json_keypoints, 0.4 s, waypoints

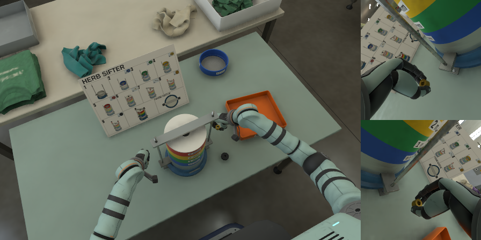R 568 -164 85, -1 0 -100, 86 50 -1, 13, tips 13 26 104, 18 53 105, 4 52 105. L 557 173 83, -1 0 -100, -87 50 1, 14, tips 13 -26 104, 17 -53 105, 3 -53 105. Base. Camera 195 158 1062, 43 -17 -89, -43 -90 -3
{"right": {"points": [568.5, -164.1, 204.7, 553.3, -172.7, 84.8, 582.1, -155.9, 84.6], "thumb": [13.1, 26.4, 103.9], "index": [17.7, 52.8, 105.1], "middle": [3.5, 52.0, 104.9]}, "left": {"points": [557.4, 172.8, 203.4, 541.9, 181.2, 83.5, 571.2, 164.6, 83.3], "thumb": [13.0, -26.4, 103.9], "index": [17.2, -52.7, 105.3], "middle": [3.4, -52.7, 104.5]}, "base": [0.0, 0.0, 0.000]}

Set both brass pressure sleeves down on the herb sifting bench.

{"right": {"points": [568.9, -164.9, 138.3, 559.7, -170.2, 18.4, 577.3, -160.0, 18.3], "thumb": [14.0, 35.1, 101.1], "index": [17.2, 45.9, 103.2], "middle": [4.0, 49.0, 103.9]}, "left": {"points": [556.2, 172.9, 138.5, 547.1, 178.1, 18.5, 564.5, 168.2, 18.4], "thumb": [13.0, -35.4, 101.9], "index": [17.2, -44.7, 103.3], "middle": [3.6, -50.3, 103.6]}}
